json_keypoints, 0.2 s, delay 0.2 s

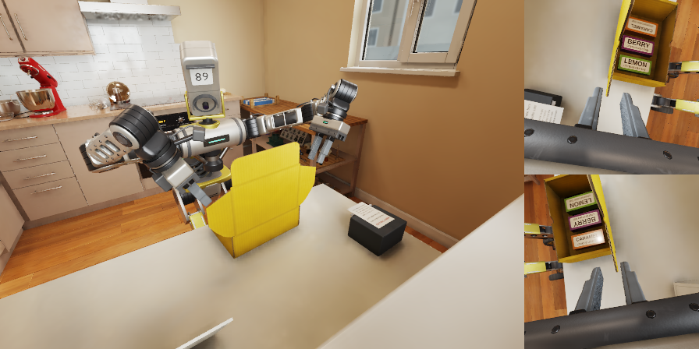R 531 -228 1017, 0 47 -88, 100 0 0, 26. L 531 146 1017, -1 -47 -88, -100 1 0, 26. Base. Camera 999 -370 1309, -74 49 -45, 57 82 -3
{"right": {"points": [531.3, -284.3, 1123.1, 508.1, -228.0, 1017.2, 554.2, -228.0, 1017.1]}, "left": {"points": [531.7, 202.1, 1122.7, 507.8, 146.1, 1016.8, 554.2, 145.5, 1016.8]}, "base": [0.0, 0.0, 0.000]}

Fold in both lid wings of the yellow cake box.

{"right": {"points": [531.0, -282.2, 1118.1, 508.0, -225.9, 1012.1, 554.1, -226.0, 1012.1]}, "left": {"points": [531.7, 198.4, 1117.6, 508.3, 142.7, 1011.4, 554.6, 142.2, 1011.6]}, "base": [0.1, -0.1, 0.000]}
